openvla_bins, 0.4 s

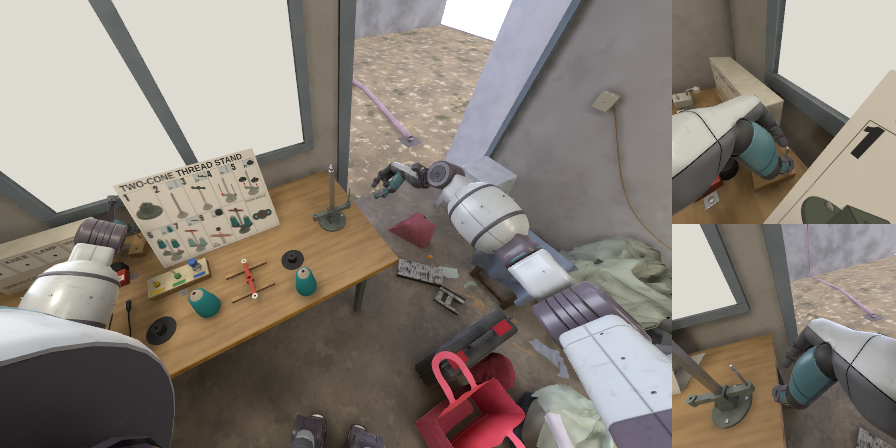R 154 -130 899, -67 50 55, -7 -78 62, 21, tips 22 30 153, 23 87 154, 9 54 93. L -717 17 825, -4 -1 100, 100 -6 4, 9, tips 21 -38 154, 23 -80 155, 9 -54 93. Base. Camera 752, 0 -63 -78

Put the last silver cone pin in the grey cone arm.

128 128 128 128 128 128 45 128 128 128 128 128 128 128 128 128 128 127 130 128 128 128 16 128 126 128 128 130 128 128 128 128 128 128 128
